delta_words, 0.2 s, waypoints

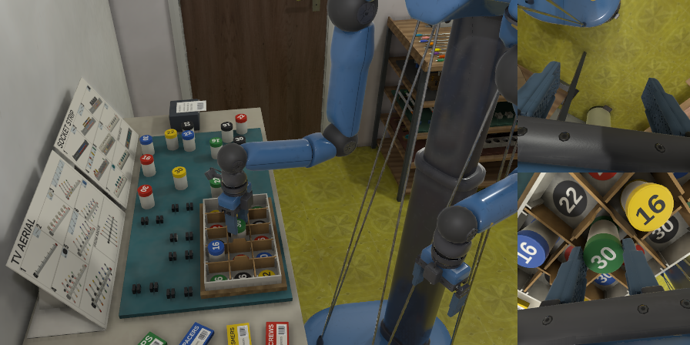R -88 941 967, 0 100 0, 50 0 87, 43. L 376 925 704, 0 100 0, 54 0 -84, 94. Base. Camera 1042, -2 62 78, 100 3 0

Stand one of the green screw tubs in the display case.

R down 14 tipaway 0 open 7 L left 1 B500500500
